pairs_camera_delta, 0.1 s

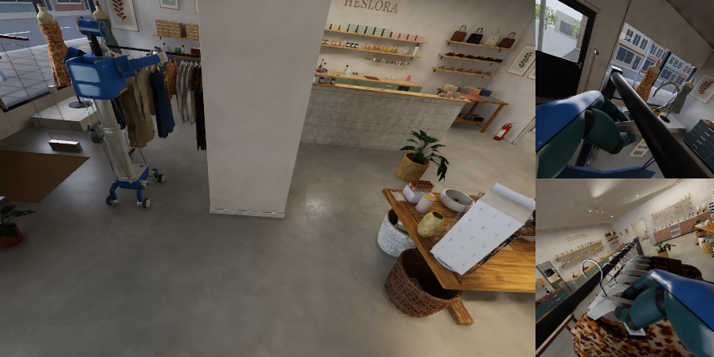R -1152 -1411 2636, -6 -22 97, 99 8 8, 7, tips 18 43 121, 21 65 125, 4 66 124. L -1939 -1519 2657, -6 -22 97, 99 8 8, 0, tips 16 -37 123, 21 -54 125, 4 -49 123. Base. Camera 2126, 11 -79 -61

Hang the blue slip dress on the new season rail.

R: position x=-1 y=-11 z=+12 rotation rx=+0.1 ry=+0.0 rz=+0.0 grip=-7 thumb thumb_x=+5 thumb_y=+25 thumb_z=-14 index index_x=-1 index_y=-22 index_z=-9 middle middle_x=+1 middle_y=-7 middle_z=-2 | L: position x=+1 y=+1 z=-18 rotation rx=+0.1 ry=-0.3 rz=+0.3 thumb thumb_x=+3 thumb_y=-25 thumb_z=-11 index index_x=-2 index_y=+24 index_z=-13 middle middle_x=+0 middle_y=+7 middle_z=-4 | base forward=+0 left=+0 turn_left=+0.0
